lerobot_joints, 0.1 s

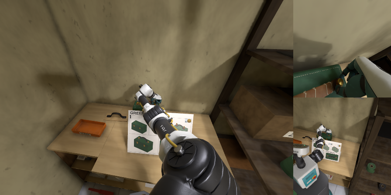R joints 45 39 27 -11 -74 84, 409 -716 945, 0 0 -100, -34 -94 0, 8, tips 15 31 125, 15 64 126, 7 43 74, -10 40 66, -21 39 59. Torso joints 451. Base. Head -54 37. Camera 43 -77 1568, 46 -65 -60, -81 -58 0
{"j1.pos": 45.2, "j2.pos": 38.6, "j3.pos": 27.4, "j4.pos": -10.9, "j5.pos": -73.8, "j6.pos": 84.3, "grip.pos": 8, "thumb_x.pos": 14.7, "thumb_y.pos": 30.5, "thumb_z.pos": 125.0, "index_x.pos": 15.3, "index_y.pos": 63.8, "index_z.pos": 125.7, "middle_x.pos": 6.5, "middle_y.pos": 43.1, "middle_z.pos": 74.1, "ring_x.pos": -10.1, "ring_y.pos": 40.4, "ring_z.pos": 66.0, "little_x.pos": -21.3, "little_y.pos": 39.4, "little_z.pos": 59.2, "t1.pos": 451.3, "forward.pos": 0.0, "left.pos": 0.0, "turn_left.pos": 0.0, "pan.pos": -54.5, "tilt.pos": 36.7}

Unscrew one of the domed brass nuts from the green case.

{"j1.pos": 45.0, "j2.pos": 38.7, "j3.pos": 27.7, "j4.pos": -10.7, "j5.pos": -73.8, "j6.pos": 84.1, "grip.pos": 0, "thumb_x.pos": 14.7, "thumb_y.pos": 34.0, "thumb_z.pos": 124.4, "index_x.pos": 15.3, "index_y.pos": 60.0, "index_z.pos": 125.7, "middle_x.pos": 6.5, "middle_y.pos": 43.1, "middle_z.pos": 73.5, "ring_x.pos": -10.1, "ring_y.pos": 40.4, "ring_z.pos": 65.7, "little_x.pos": -21.0, "little_y.pos": 39.5, "little_z.pos": 59.2, "t1.pos": 451.3, "forward.pos": -0.1, "left.pos": 0.0, "turn_left.pos": 0.0, "pan.pos": -54.5, "tilt.pos": 36.7}
